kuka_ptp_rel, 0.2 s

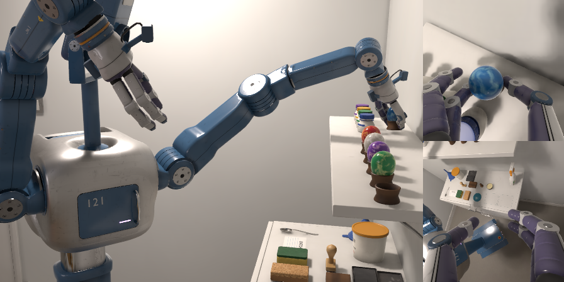R joints 162 -6 50 42 -100 47, 526 -29 1449, 8 58 -81, 86 -45 -24, 48, tips 0 -33 146, 12 32 147, -12 32 147. L joints 169 49 42 -77 -86 119, 398 793 1324, 3 55 -84, 94 -31 -17, 47, tips 0 22 145, 12 -59 146, -12 -26 150. Torso joints 741. Camera 1268 -373 1582, -83 51 -22, 53 85 -1

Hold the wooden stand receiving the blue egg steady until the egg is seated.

R: GRIP(48.9)
L: PTP_REL {A1 0.25, A2 0.86, A3 0.66, A4 -0.71, A5 0.26, A6 0.77}
L: GRIP(32.2)
